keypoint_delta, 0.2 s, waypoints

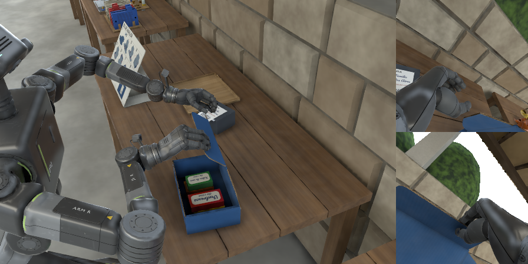R -22 679 834, 87 45 23, 43 -90 11, 0, tips 14 36 125, 20 51 126, 4 50 124, -13 49 122, -28 52 109. L -3 760 1132, 62 26 -74, -77 0 -64, 31, tips 15 -24 125, 21 -69 125, 4 -69 125, -12 -70 122, -28 -72 109. Base. Camera 973, -4 61 79, 100 6 0

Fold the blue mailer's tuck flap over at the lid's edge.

R482553495526439507515435505t503524491i500491495m500498499r501497498l501498499 L500499499497502498504502504t500500500m500501500r500500500l500500500 B500500500
